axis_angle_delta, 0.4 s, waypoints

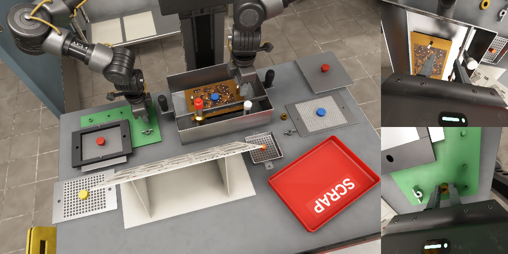R 418 -306 25, 0 1 -100, -100 -6 0, 21. L 442 42 132, 0 0 -100, 100 6 0, 46. Base. Camera 996 -152 865, -51 0 -86, 16 98 -9

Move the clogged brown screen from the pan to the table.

right position: 0.0 0.0 0.0; rotation: -0.30 -0.94 0.17 0.1; gripper: 0.0
left position: -3.9 -7.4 -3.6; rotation: -0.87 0.47 -0.17 0.2
base: 0.0 0.0 0.0
